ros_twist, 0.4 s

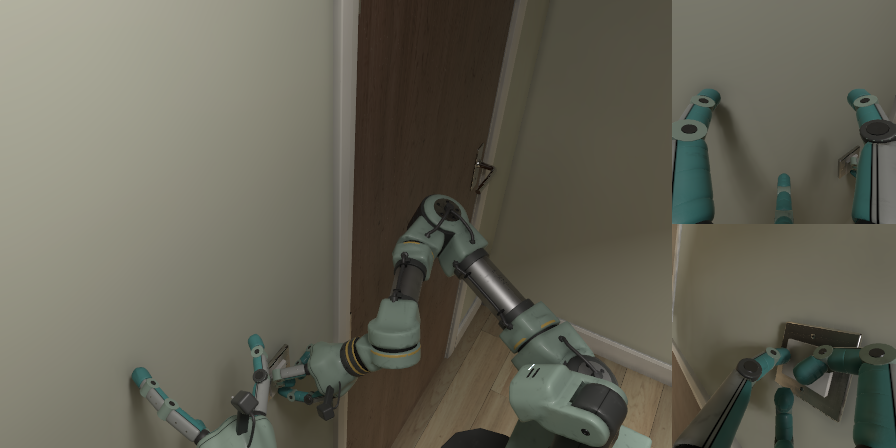R 473 0 1174, 67 34 -66, 74 -29 61, 9, tips 0 0 147, 17 9 108, -16 9 108. L 447 192 1454, 89 -46 -7, -42 -86 30, 142, tips 0 82 147, 71 -41 147, -71 -41 147. Camera 73 483 2131, 39 -63 -68, -85 -53 0

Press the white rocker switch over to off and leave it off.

right_twist: {linear: {x: -0.023, y: 0.000, z: 0.003}, angular: {x: 0.00, y: 0.00, z: 0.00}}
right_gripper: {position: 0.010}
right_thumb: {thumb_x: 0.000, thumb_y: 0.000, thumb_z: 0.000}
right_index: {index_x: 0.000, index_y: 0.001, index_z: -0.003}
right_middle: {middle_x: 0.000, middle_y: 0.000, middle_z: 0.000}
left_twist: {linear: {x: -0.001, y: 0.000, z: 0.001}, angular: {x: 0.00, y: 0.00, z: 0.00}}
left_gripper: {position: 0.142}
left_thumb: {thumb_x: 0.000, thumb_y: 0.000, thumb_z: 0.000}
left_index: {index_x: 0.000, index_y: 0.000, index_z: 0.000}
left_middle: {middle_x: 0.000, middle_y: 0.000, middle_z: 0.000}
